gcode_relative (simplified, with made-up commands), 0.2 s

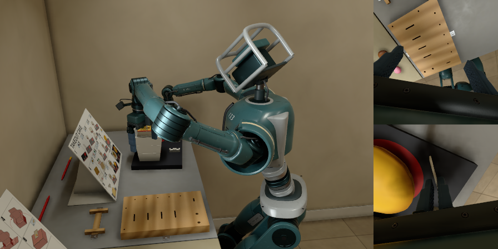R 538 -459 65, 0 1 -100, -63 -78 -1, 9. L 418 187 289, 0 -1 -100, -30 -95 1, 110. Base. Camera -46 1266 836, 25 -89 -38, -96 -26 -2

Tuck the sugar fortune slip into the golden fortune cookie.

T1 G91 G1 X-0.1 Y-0.7 Z0.6 A0.0 B0.0 C0.0 S9.6
